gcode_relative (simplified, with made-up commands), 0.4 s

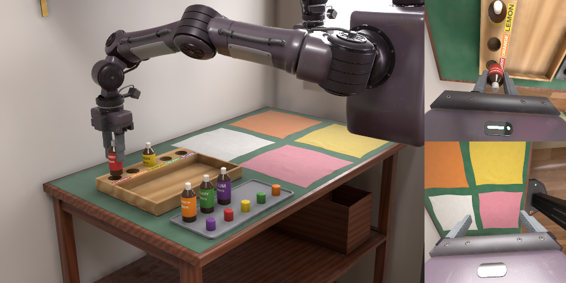R 421 -211 262, 0 0 -100, -100 -1 0, 110. L 649 345 101, -1 0 -100, -100 -1 1, 33. Base. Camera -446 1172 598, 64 -70 -33, -74 -67 -3

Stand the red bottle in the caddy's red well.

T1 G91 G1 X-0.5 Y-0.4 Z0.1
T2 G91 G1 X10.3 Y-0.6 Z-0.6 A0.0 B0.0 C0.0 S23.6
